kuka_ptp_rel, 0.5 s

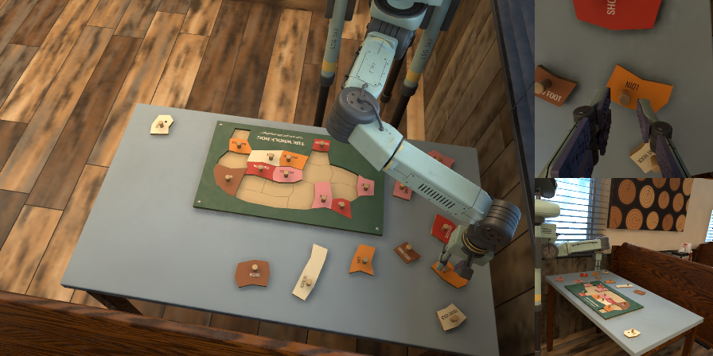R joints 21 100 -100 88 -80 80 82, 751 217 62, 0 0 -100, 28 96 0, 28. Torso joints 607. Base. Camera 1175 -182 1069, -51 -8 -86, -16 99 0

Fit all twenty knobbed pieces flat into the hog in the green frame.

PTP_REL {A1 -0.44, A2 -1.96, A3 -1.89, A4 -0.31, A5 -1.76, A6 -1.90, A7 0.15}
GRIP(23.3)
